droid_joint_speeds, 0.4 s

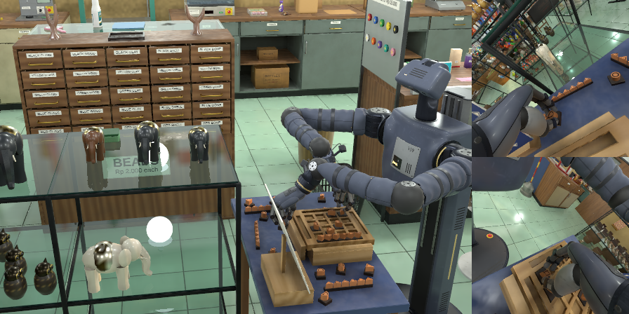R joints 88 41 -89 122 106 -55 -28, 357 -18 880, -1 4 -100, -24 97 4, 17, tips 15 30 124, 24 61 125, 7 64 125, -10 41 56, -22 41 51. L joints 91 19 -93 92 58 -69 63, 595 -20 875, 1 0 -100, -96 29 -1, 8, tips 15 -35 124, 24 -59 126, 6 -58 125, -10 -41 58, -21 -40 52. Torso joints 575. Camera 1412 1379 1828, -38 -83 -41, -91 42 0

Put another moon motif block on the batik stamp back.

[0.07, 0.62, -0.05, 0.19, 0.02, 0.03, 0.00, 0.77, 0.000, 0.000, 0.000, 0.000, 0.000, 0.000, 0.000, 0.000, 0.000, 0.000, 0.000, 0.019, 0.002, -0.002, 0.005, 0.04, 0.34, 0.09, 0.35, 0.34, 0.27, -0.75, 1.00, 0.000, -0.002, -0.001, 0.000, 0.000, 0.000, 0.000, 0.000, 0.000, -0.002, -0.002, -0.001, 0.000, 0.000, 0.000, 0.002]
